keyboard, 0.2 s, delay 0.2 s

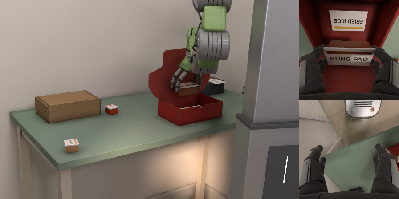R 526 493 1765, 0 100 0, -98 0 -20, 126, tips 18 -74 147, 18 74 147, -18 74 147, -18 -74 147. L 186 494 1825, -12 98 17, -84 -1 -54, 108, tips 18 62 147, 18 -61 147, -18 -62 147, -18 62 147. Base. Camera 634, 1 30 96, 100 -3 0

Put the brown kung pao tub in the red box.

L> s1 x15
